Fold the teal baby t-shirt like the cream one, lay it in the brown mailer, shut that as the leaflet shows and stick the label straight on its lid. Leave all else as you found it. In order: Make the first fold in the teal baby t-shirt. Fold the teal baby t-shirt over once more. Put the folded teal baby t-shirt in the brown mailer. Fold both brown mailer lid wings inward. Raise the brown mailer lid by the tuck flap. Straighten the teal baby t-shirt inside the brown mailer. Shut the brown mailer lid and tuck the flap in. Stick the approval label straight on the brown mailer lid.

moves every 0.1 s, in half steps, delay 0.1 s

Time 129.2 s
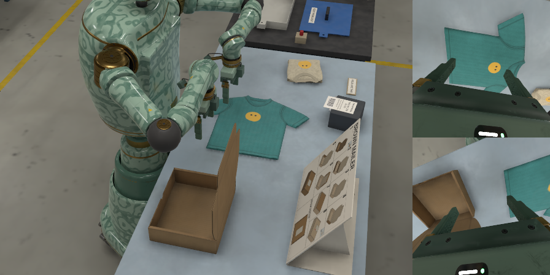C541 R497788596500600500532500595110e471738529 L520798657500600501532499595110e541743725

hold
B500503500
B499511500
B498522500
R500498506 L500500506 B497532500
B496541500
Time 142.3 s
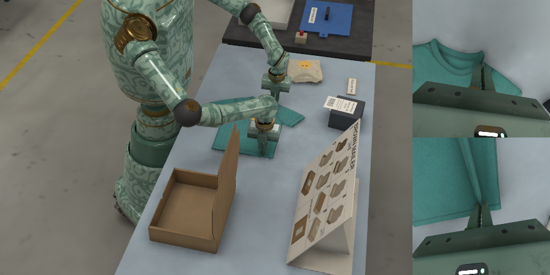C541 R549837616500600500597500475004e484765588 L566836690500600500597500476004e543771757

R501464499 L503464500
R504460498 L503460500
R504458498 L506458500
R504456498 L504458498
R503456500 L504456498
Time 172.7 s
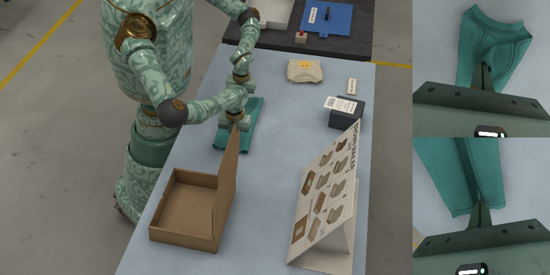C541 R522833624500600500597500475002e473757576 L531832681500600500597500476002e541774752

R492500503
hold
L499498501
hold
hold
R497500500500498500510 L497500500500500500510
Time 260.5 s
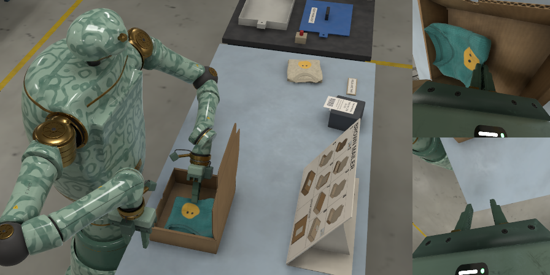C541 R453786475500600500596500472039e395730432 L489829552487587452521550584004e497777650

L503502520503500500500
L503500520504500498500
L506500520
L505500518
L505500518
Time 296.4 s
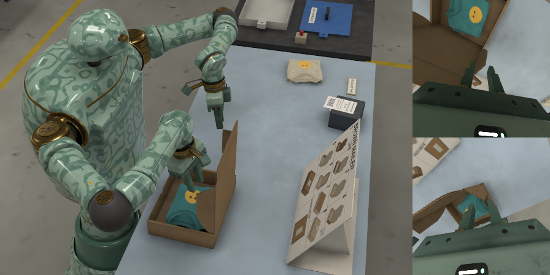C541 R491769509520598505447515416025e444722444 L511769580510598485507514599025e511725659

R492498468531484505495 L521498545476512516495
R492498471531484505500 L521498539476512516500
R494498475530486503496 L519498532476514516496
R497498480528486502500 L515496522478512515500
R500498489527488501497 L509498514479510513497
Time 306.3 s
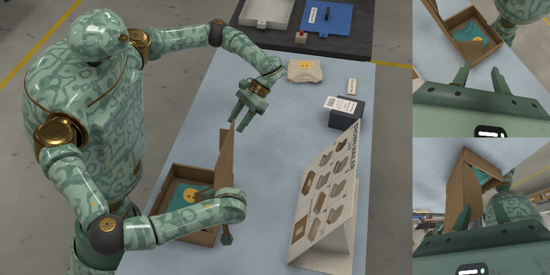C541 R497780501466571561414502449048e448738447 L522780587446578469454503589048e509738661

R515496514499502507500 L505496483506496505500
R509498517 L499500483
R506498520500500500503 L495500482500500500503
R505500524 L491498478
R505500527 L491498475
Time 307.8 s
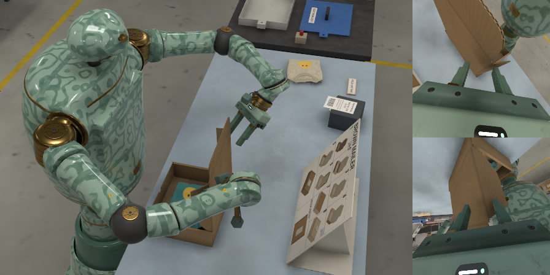C541 R503780516463570561413497450051e457740455 L519780572443577471452498588051e514739650

R500500511 L495498490
R499500510 L495498490
R500498508 L496498493
R502498507 L496500493
hold
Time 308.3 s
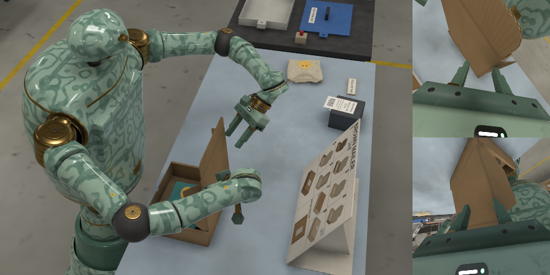C541 R504780519463570561413498450051e458740456 L518780569443577471452498588051e515739648

R500500503 L497500497
hold
hold
R497500497 L500500503
R495500490 L502500510
R492498482 L505500518
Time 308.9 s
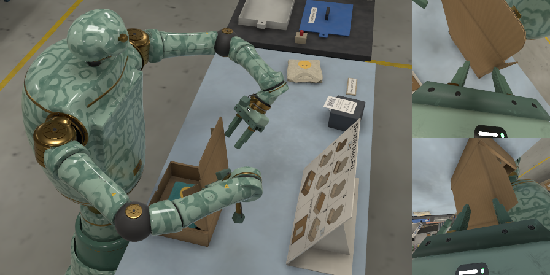C541 R504780518463570561413497450051e458740455 L518780570443577471452498588051e515739649

R491498475 L506498525
R489498471 L507498531
R489500468500500500503 L508498532500500500503
R491500469 L509500531
R491500472 L508500529
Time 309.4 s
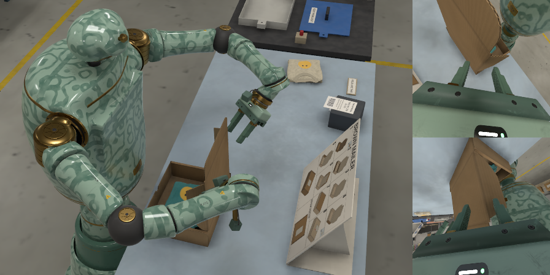C541 R501780511463570561413498450054e454739451 L520780577443577471452498588054e513738654

R492498479 L505500521
R495498487500500500503 L502498516500500500503
R497500494 L499498507
R496500502503502503504 L494498503499500501504
R492498506506504503500 L490498499497498503500
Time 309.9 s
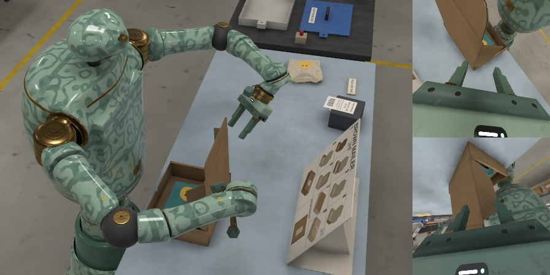C541 R500780507463570561413498450061e452739450 L521780581443577470452498587061e512738657

R489496509509506503503 L489496498496494504503
R488496510511506502500 L486496498495494506500
R486496512514508505504 L484496499495494506504
R486496512514508505500 L483496498493494507500
R485496513516508504503 L483496498493492507503
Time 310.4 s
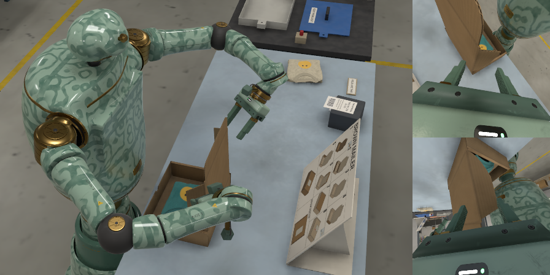C541 R497779510465562570410499456068e448743448 L518779580441573464448499585068e510739660

R486496512516508504500 L483496498493492507500
R486496512514508505504 L484496496493494507504
R488496510513508504500 L486496498495494506500
R489496509510506504503 L489496498495494506503
R493496507509504503500e491502495 L490496499496496504500
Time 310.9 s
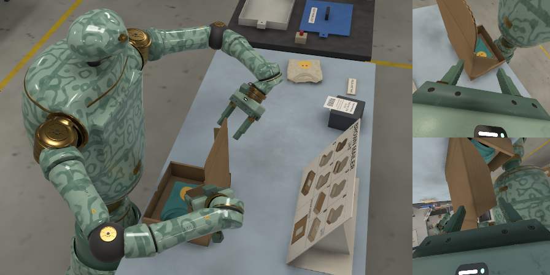C541 R494778513468551580407501462078e443748446 L514778580440567457442501582078e507741664

R496498504 L494498500497498503500
R497500500503502500500
R497498500
hold
hold
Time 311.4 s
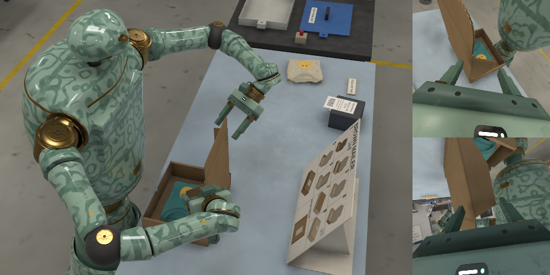C541 R493778514469548582407501464078e442748445 L513778579439565455441501581078e507742665

R499500501 L497500500
R497502503 L494500500499500499500
R496502504499500499500 L493500502
R493504504 L492502500500500497500
R493504504500500497500 L490504499500500497500
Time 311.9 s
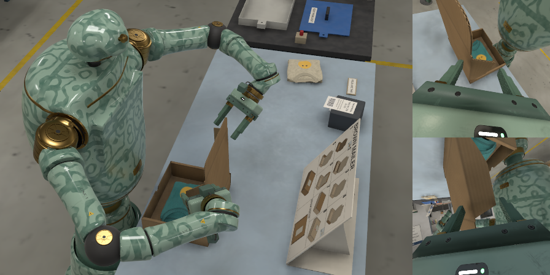C541 R493779514470549582407502464078e441748445 L512778580440565454441502581078e506742665

R493504504 L490504499500500497500
R495502506499500499500 L491502497
R496500507 L494500497499500499500
R499500507 L496500496
R499500507 L497500494
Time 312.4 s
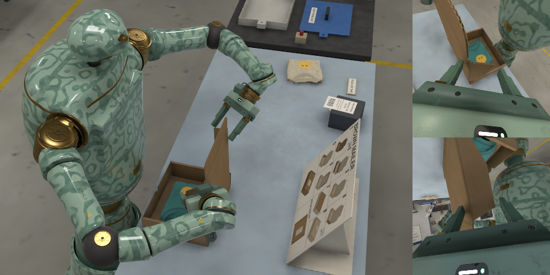C541 R492779516470549582407503464078e441748444 L510779579441566454441504581078e506742666

R500500508 L497498492
R502498510 L495498490
R502498513 L494498489
R503500514 L494500489
R503500514 L495500487
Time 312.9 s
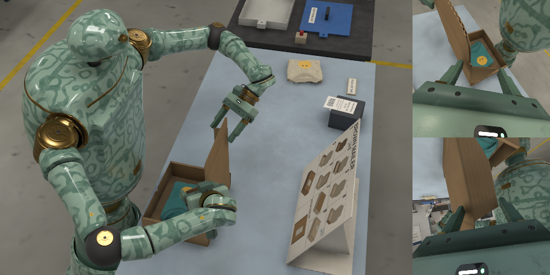C541 R492779519470549582407503464078e442749445 L509779576441566454441504581078e507743664

R503500514 L494500486
R502498516 L495498485
R502498516 L494498486
R502500516 L495498487
R502500516501498499500 L494498486
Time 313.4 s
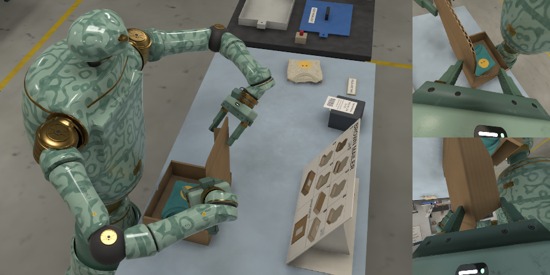C541 R493779522470549582406502465080e444750447 L508779573441566454441503580080e508743662

R502500516501498499497 L492498485
R502500516500498500505 L492500485500502500497
R502500516 L491500486
R499500516 L493500488
L493498490
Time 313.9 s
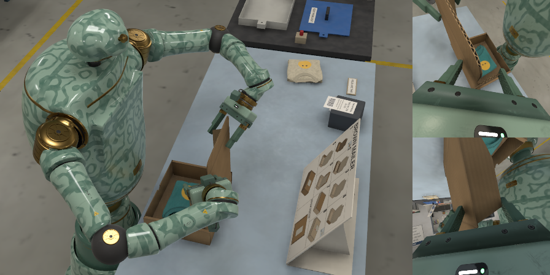C541 R494779525472549582406502466081e445750448 L508779570442567453439503579080e509743661

R497500509
L496498496
R496498504500496500507
hold
L500500500
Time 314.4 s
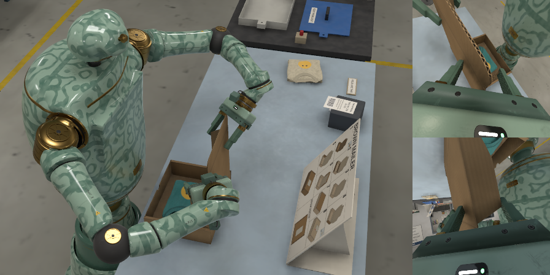C541 R494779526471549582406502465080e446751448 L507779569441566454441503581078e509743660

R497500503501496499500
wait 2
R497498500
hold
R497498500500496500510
hold
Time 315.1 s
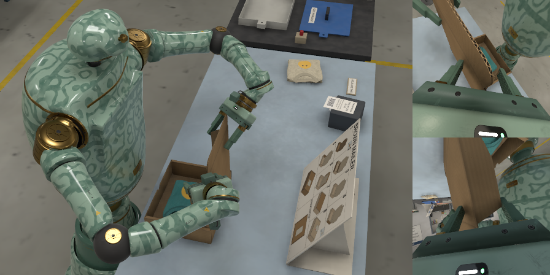C541 R494779526470549582407503465088e446751448 L507779569441566454441503581078e509744660

R499500501
R501500501
hold
R501498501
R503500503
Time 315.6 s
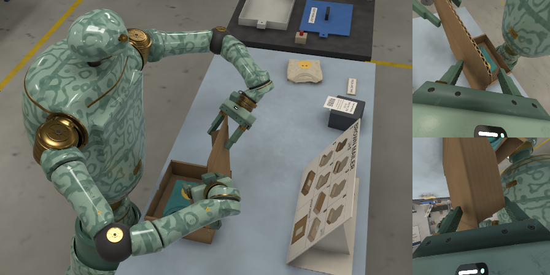C541 R495779526469549581407503463090e447750449 L507779569441566454441503581078e509743660

R503500503
R503498506
R503498506500500500497
R503498508
R503498508
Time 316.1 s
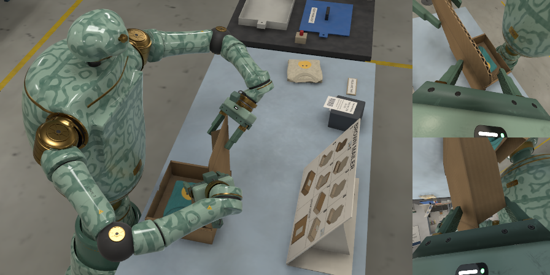C541 R496779527469549581407503463088e448751450 L507779569441566454441503580078e509743660

R503498508501498499500
R502498510
R503498511500498500500
R502498513500496500500
R502498513
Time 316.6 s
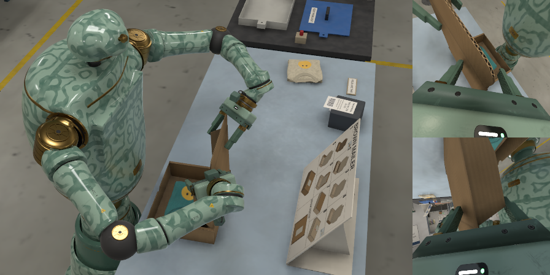C541 R497779529468549581408503462089e450751451 L507779569441566454441503580078e509743660

R502498510
R499500507500498500500
R499500507
R499500504500498500495
hold
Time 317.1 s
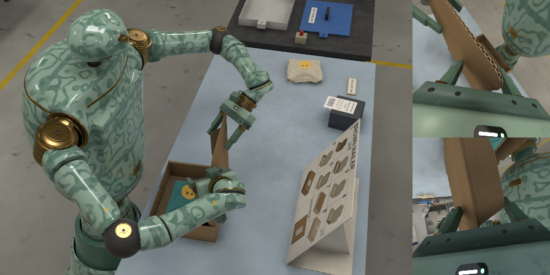C541 R497779531468549581408503461088e451751453 L507779569441566454441503581078e509744660

R497498500500498500493
R493498499
R490498499500496500494
R490500499
R491500497500496500495
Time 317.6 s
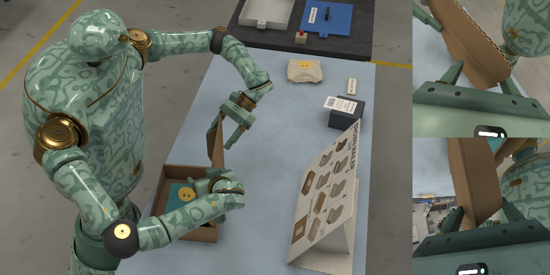C541 R497779531469549581407504462081e450751452 L507779569441566454441503581078e509744660

hold
R493498499
R494498500
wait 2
R499500501 L501498499
R501498499 L506498497 B497500500
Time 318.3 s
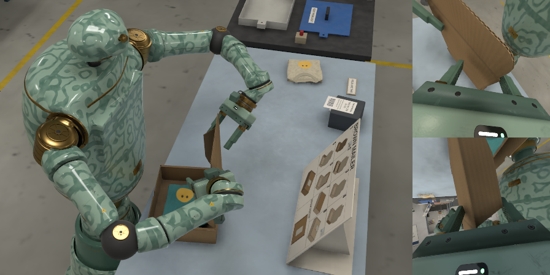C541 R496779530469549581408504462079e450751451 L507779569441566454441503581078e509744659

R508498497 L511498497 B494500500
R511498497 L513498495 B492500500
R515498495 L517498494 B490500500
R520500494500496500496 L524500492 B487500500
R522500494500496500508 L525500491 B486500500
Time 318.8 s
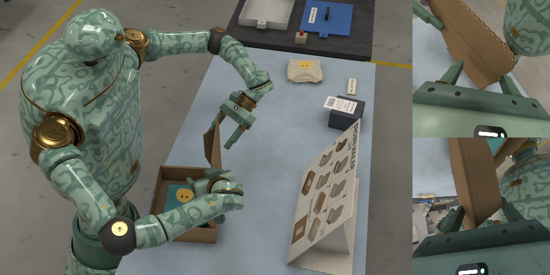C541 R496779530468549581408504462079e448750455 L507779569441566454441503581078e506743658

R522498494 L525498491 B485500500
R524498492 L528498491 B485500500
R524500492 L525500491 B486500500
R521500495 L522498491 B487500500
R518498495 L521500492 B488500500
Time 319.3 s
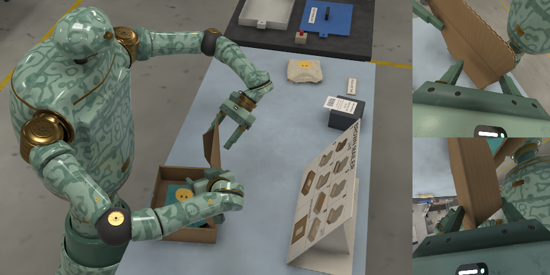C541 R496779530468549581408504461079e445748461 L507779569441566454441503581078e501743655

R514498497 L517498494 B491500500
R510500498 L510498495 B494500500
L506500497 B496500500
R501500501
L500498500
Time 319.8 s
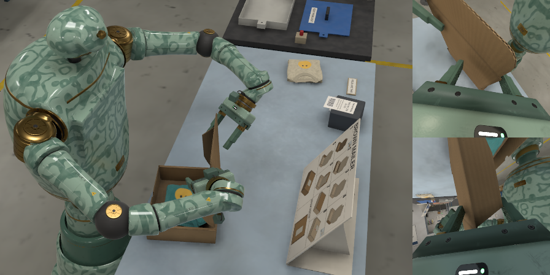C541 R496779530468549581408504461079e444748464 L506779569441566454441503581078e499743654

hold
hold
hold
hold
R499498501500500500500 L497498500
L496500502500498500500
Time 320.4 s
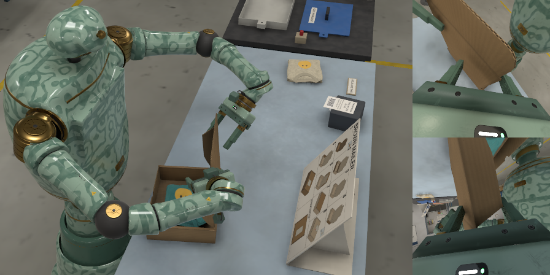C541 R496779530468549581408504462079e444748464 L506779569441566454441503581078e499743654

L496500502500496500500
R497500500500498500490 L494498503500494500500
L493498504500492500500
R496500502500498500503 L493500504499490499500
L493498502499492499500
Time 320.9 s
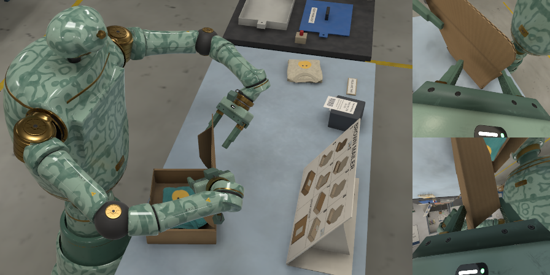C541 R496779530469549581407503463077e444748463 L505779570444566451437504577077e498743658

L496500502500496500500
hold
R500500500500500500500
hold
hold
